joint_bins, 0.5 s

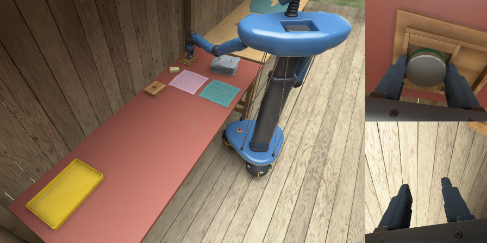R joints 21 -11 119 0 -99 -3, 378 -329 734, 15 -6 -99, 31 95 -1, 44. L joints 40 47 55 -2 -95 18, 562 628 839, 6 10 -99, -85 52 0, 55. Torso joints 589. Base. Camera -1462 639 2055, 69 3 -73, 1 -100 -3

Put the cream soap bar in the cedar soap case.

128 128 128 128 128 128 120 128 129 133 129 123 124 198 128 128 128 128
